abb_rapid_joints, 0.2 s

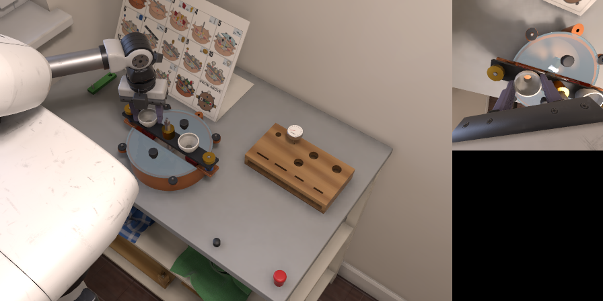R joints -88 94 90 123 87 88 116, 602 184 939, 0 0 -100, 50 -87 0, 51. Torso joints 672. Base. Camera 10 -496 1949, 49 36 -80, 59 -80 1
MoveAbsJ [-88.3,93.8,90.4,123.0,87.3,87.6,115.7], vmax, fine, tool0;
g_MoveTo 50.8;
Set_torso [671.6];
Set_base [0.0,0.0,0.0];

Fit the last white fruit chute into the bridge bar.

MoveAbsJ [-88.3,93.7,90.5,123.0,87.4,87.6,115.7], vmax, fine, tool0;
g_MoveTo 62.7;
